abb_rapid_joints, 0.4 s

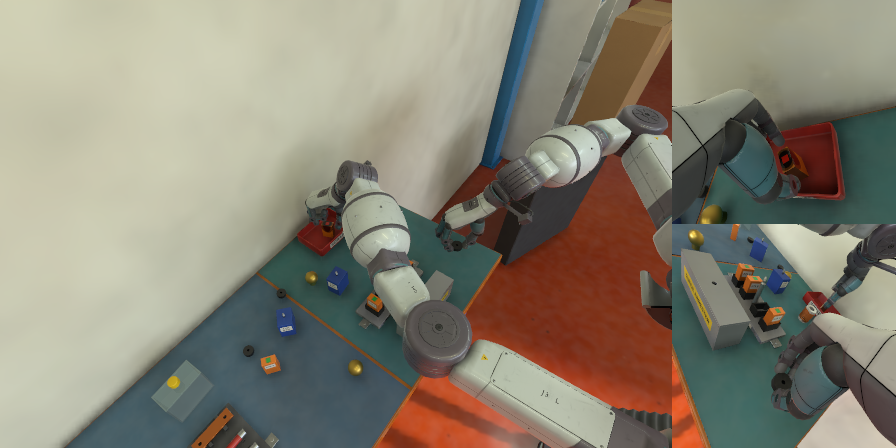R joints 130 78 -84 136 -106 67 -138, 594 -257 71, 0 1 -100, 94 34 0, 21, tips 22 36 153, 33 79 154, 9 77 154. L joints 129 -5 -86 48 57 -76 63, 984 -206 65, 0 0 -100, -99 -12 0, 32, tips 21 -22 153, 21 -95 155, 9 -55 85. Torso joints 272. Base. Camera 555 453 923, 35 -57 -74, -90 -42 -10
T_ROB_R: MoveAbsJ [130.5,78.4,-84.3,136.1,-106.1,67.0,-137.8], vmax, fine, tool0;
T_ROB_R: g_MoveTo 20.9;
T_ROB_R: Set_thumb [21.6,36.5,152.9];
T_ROB_R: Set_index [33.3,78.9,154.5];
T_ROB_R: Set_middle [9.1,76.7,154.2];
T_ROB_L: MoveAbsJ [129.3,-5.3,-86.4,47.7,57.3,-76.3,62.9], vmax, fine, tool0;
T_ROB_L: g_MoveTo 32.5;
T_ROB_L: Set_thumb [21.2,-22.3,153.0];
T_ROB_L: Set_index [21.4,-94.8,154.7];
T_ROB_L: Set_middle [8.7,-55.5,84.6];
Set_torso [272.3];
Set_base [0.0,0.0,0.0];

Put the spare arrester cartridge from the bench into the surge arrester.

T_ROB_R: MoveAbsJ [130.4,78.1,-84.3,136.0,-106.2,67.0,-137.7], vmax, fine, tool0;
T_ROB_R: g_MoveTo 5.6;
T_ROB_R: Set_thumb [22.6,58.8,145.8];
T_ROB_R: Set_index [31.4,66.0,150.5];
T_ROB_R: Set_middle [8.6,66.7,150.1];
T_ROB_L: MoveAbsJ [132.9,0.2,-86.1,54.1,59.3,-81.1,65.7], vmax, fine, tool0;
T_ROB_L: g_MoveTo 38.9;
T_ROB_L: Set_thumb [21.3,-17.6,153.1];
T_ROB_L: Set_index [21.4,-98.8,154.7];
T_ROB_L: Set_middle [8.7,-54.4,92.6];
Set_base [0.0,-0.1,0.0];
